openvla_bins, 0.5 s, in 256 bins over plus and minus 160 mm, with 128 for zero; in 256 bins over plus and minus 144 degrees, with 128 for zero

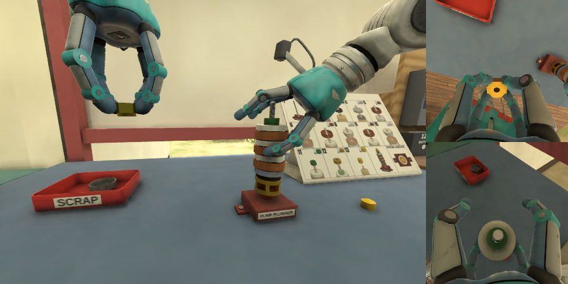R 93 -18 275, -66 58 47, 75 45 49, 92, tips 0 -62 123, 61 0 124, 0 44 125, -45 0 125. L -105 -46 180, -1 99 17, 29 -16 94, 27, tips 0 18 122, 18 0 122, 0 -23 122, -22 0 122. Base. Head 8 10. Camera 179, 0 -99 -17

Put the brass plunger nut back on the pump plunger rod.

128 127 128 128 128 128 180 128 133 128 123 128 128 128 136 127 120 128 127 123 99 121 128 113 125 24 128 128 128 128 129 128 129 128 128 128 129 128 128 128 128 128 128
